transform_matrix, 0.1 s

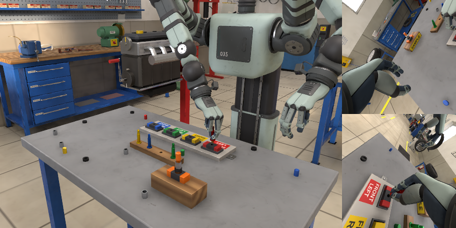R 410 111 65, 0 0 -100, 35 94 0, 0, tips 13 33 104, 20 42 106, 5 49 105, -8 35 50. L 434 349 154, -1 0 -100, -97 26 1, 34, tips 13 -16 104, 20 -62 105, 5 -63 105, -9 -34 55. Base. Camera 1074 538 411, -70 -63 -34, -67 74 0
right matrix: -0.938 0.345 -0.004 0.410 0.345 0.938 -0.003 0.111 0.002 -0.004 -1.000 0.065; gripper: 0.000; thumb: 0.013 0.033 0.104; index: 0.020 0.042 0.106; middle: 0.005 0.049 0.105; ring: -0.008 0.035 0.050
left matrix: -0.258 -0.966 -0.007 0.434 -0.966 0.258 -0.001 0.349 0.003 0.007 -1.000 0.154; gripper: 0.034; thumb: 0.013 -0.016 0.104; index: 0.020 -0.062 0.105; middle: 0.005 -0.063 0.105; ring: -0.009 -0.034 0.055
base: 0.000 0.000 0.000

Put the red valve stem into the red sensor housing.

right matrix: -0.938 0.346 -0.004 0.409 0.346 0.938 -0.003 0.110 0.002 -0.004 -1.000 0.065; thumb: 0.012 0.038 0.103; middle: 0.005 0.044 0.103
left matrix: -0.258 -0.966 -0.006 0.434 -0.966 0.258 -0.002 0.350 0.003 0.006 -1.000 0.154; ring: -0.008 -0.033 0.055
